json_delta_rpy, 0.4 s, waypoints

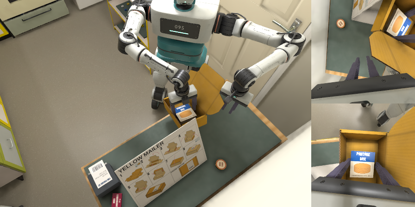R 478 122 955, 6 16 -98, -58 81 10, 98. L 440 326 1013, 0 0 -100, -34 -94 0, 27. Base. Camera 1004 149 1961, -46 -16 -87, -28 96 -3

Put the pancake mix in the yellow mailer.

{"right": {"position": {"x": -0.1, "y": -0.1, "z": 0.4}}, "left": {"position": {"x": 0.0, "y": -0.1, "z": 0.1}}, "base": {"forward": 0.0, "left": 0.0, "turn_left": -2.9}}
